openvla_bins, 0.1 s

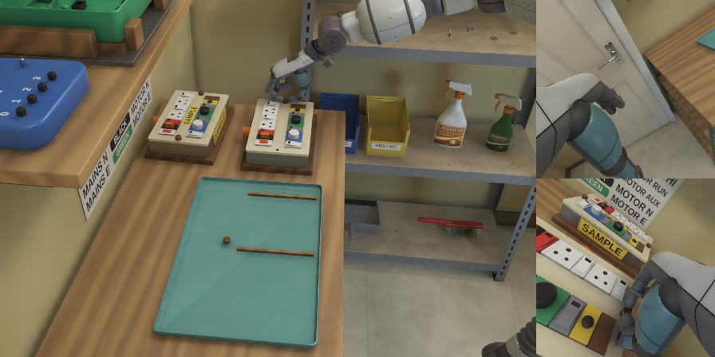R 52 -238 1697, -5 76 65, -99 -11 6, 3, tips 24 41 133, 27 73 136, 9 56 78. L 143 383 581, 0 78 63, 99 8 -9, 119, tips 21 14 152, 30 -130 154, 6 -130 154. Base. Camera 953, 1 -78 -63

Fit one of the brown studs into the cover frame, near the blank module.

128 127 127 128 128 128 10 128 128 128 128 129 128 128 128 128 128 128 128 128 128 128 255 128 128 128 128 128 128 128 128 128 128 128 128
